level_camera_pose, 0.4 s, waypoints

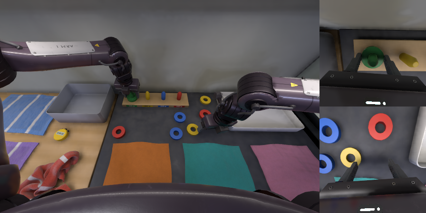R 225 484 248, -2 99 17, 99 0 14, 80. L -156 478 447, 2 98 17, 100 0 -9, 59. Base. Head 0 52. Camera 521, 0 79 61, 100 0 0
R556621312498599517599500514080 L461619362502598517600500491059 B500500500 E500500

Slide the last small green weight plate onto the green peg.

L461620362502598517600500491072 E499500
